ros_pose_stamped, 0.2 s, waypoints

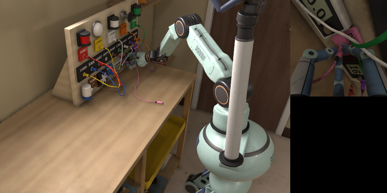R 661 -342 69, 90 3 -43, 24 -86 45, 9, tips 0 -10 143, 14 8 146, -9 6 143. Base. Camera -104 1043 877, 34 -76 -56, -90 -44 4
pose: {position: {x: 0.6607, y: -0.3423, z: 0.0694}, orientation: {x: 0.812, y: 0.233, z: 0.519, w: 0.128}}
gripper: {position: 0.0086}
thumb: {thumb_x: 0.0000, thumb_y: -0.0098, thumb_z: 0.1432}
index: {index_x: 0.0138, index_y: 0.0084, index_z: 0.1457}
middle: {middle_x: -0.0092, middle_y: 0.0058, middle_z: 0.1430}
base: {forward: 0.0000, left: 0.0000, turn_left: 0.000}

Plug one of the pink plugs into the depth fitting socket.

pose: {position: {x: 0.6681, y: -0.3413, z: 0.0689}, orientation: {x: 0.812, y: 0.233, z: 0.520, w: 0.129}}
gripper: {position: 0.0323}
thumb: {thumb_x: 0.0000, thumb_y: 0.0178, thumb_z: 0.1235}
index: {index_x: -0.0231, index_y: -0.0136, index_z: 0.1098}
middle: {middle_x: 0.0245, middle_y: -0.0142, middle_z: 0.1112}
